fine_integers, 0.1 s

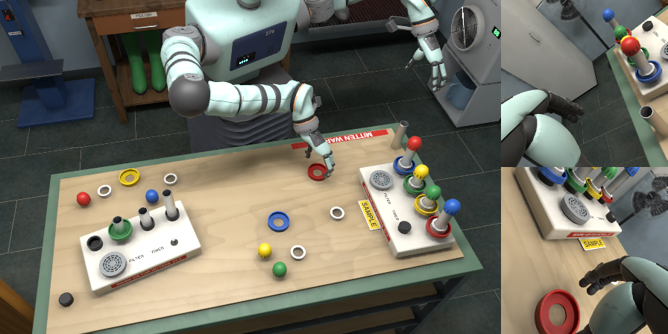R 510 -49 911, 0 -1 -100, 100 8 0, 65, tips 13 1 105, 20 78 106, 6 78 105. L 514 272 1071, 0 0 -100, -100 0 0, 81, tips 13 10 103, 18 -89 104, 3 -90 105. Base. Camera 1020 -585 1806, -52 33 -79, 53 85 0
51015,-4928,91098,21292,23041,-111,6450,1260,71,10451,2030,7770,10559,570,7792,10544,51420,27199,107149,22212,-22199,-19,8060,1272,1030,10332,1781,-8902,10426,341,-8951,10525,0,0,0

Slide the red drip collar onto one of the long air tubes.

51125,-4474,90548,21181,23161,9,6505,1226,37,10455,2027,7789,10557,566,7810,10545,51392,27163,107176,22220,-22211,-27,8060,1272,1030,10332,1781,-8902,10426,341,-8951,10525,-4,13,2
